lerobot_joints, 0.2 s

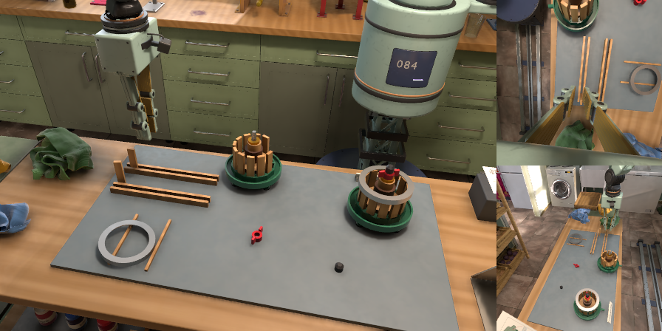R joints 50 54 88 1 39 45, 594 -662 144, -1 2 -100, 100 -8 -1, 22. Torso joints 149. Camera 1368 -293 687, -77 -12 -62, -17 99 1
{"j1.pos": 49.7, "j2.pos": 54.3, "j3.pos": 88.1, "j4.pos": 0.6, "j5.pos": 38.8, "j6.pos": 44.6, "grip.pos": 12, "t1.pos": 149.4}

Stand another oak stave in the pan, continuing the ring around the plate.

{"j1.pos": 50.7, "j2.pos": 57.1, "j3.pos": 83.9, "j4.pos": 0.4, "j5.pos": 39.1, "j6.pos": 40.8, "grip.pos": 12, "t1.pos": 149.4}
